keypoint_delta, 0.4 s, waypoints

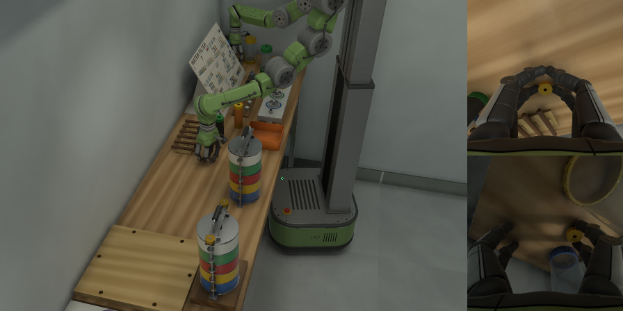R -14 1207 2305, -8 100 -4, 44 0 -90, 99, tips 19 -58 146, 18 57 146, -18 57 147, -18 -57 146. L -107 1208 1461, -1 100 0, -60 -1 -80, 0, tips 18 7 146, 18 -6 146, -18 -17 146, -18 19 146. Base. Camera 1224, 0 63 77, 100 1 0

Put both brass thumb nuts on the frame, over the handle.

R497500506513499475488500525t500511500i500482500m500481500r500519500 L500500500497500496503500504t500497499i500503499m500505498r500495498 B500500500
